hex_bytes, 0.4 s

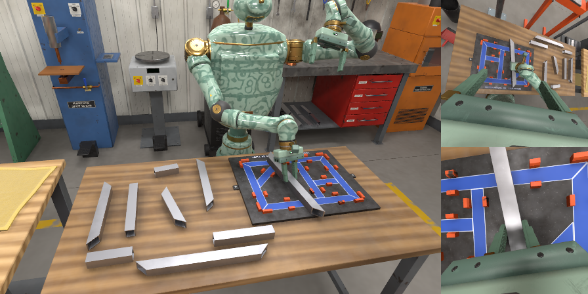R 304 694 871, 15 91 -38, -94 1 -34, 32. L 406 283 1036, -16 82 -55, -97 -24 -7, 110. Base. Camera 739, 2 54 84, 100 -3 0

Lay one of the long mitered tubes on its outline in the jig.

8B97E962682B80D7A7FCF800800800800800800000800800800
